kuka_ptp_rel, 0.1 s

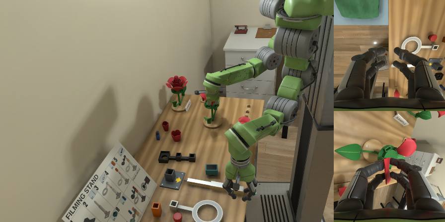R joints -30 -38 76 53 95 133 -120, 388 -182 202, 7 -61 -79, 8 -79 61, 0, tips 19 -7 146, 18 7 146, -18 7 145, -18 -7 146. L joints 56 -27 69 70 120 147 -129, 281 498 255, 0 0 -100, 97 -23 0, 18, tips 18 17 146, 18 -17 147, -18 -17 147, -18 17 147. Torso joints 848. Base. Camera 327 1185 1094, 19 -80 -56, -98 -14 -14

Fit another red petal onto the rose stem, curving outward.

L: GRIP(17.8)
